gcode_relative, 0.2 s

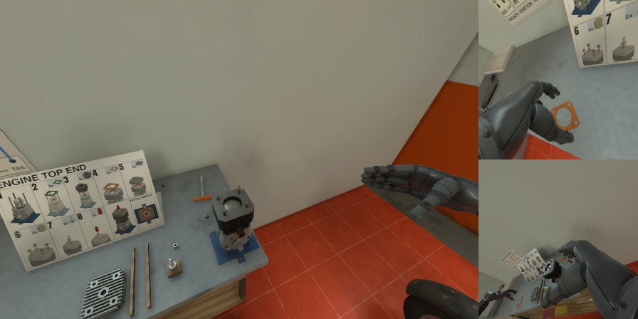R 278 -351 371, 1 98 -18, 100 -2 -6, 96, tips 15 -12 123, 21 106 124, 4 106 125, -13 107 122, -28 104 102. L 256 582 103, -8 -13 -99, -61 -78 15, 85, tips 15 3 124, 24 -97 126, 6 -97 125, -10 -40 66, -21 -39 59. Base. Camera 74 -13 639, 79 -12 -61, -15 -99 0

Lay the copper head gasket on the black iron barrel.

T1 G91 G1 X-0.4 Y0.1 Z0.1
T2 G91 G1 X-17.0 Y19.3 Z-22.5 A3.7 B-2.9 C-4.6 S84.8
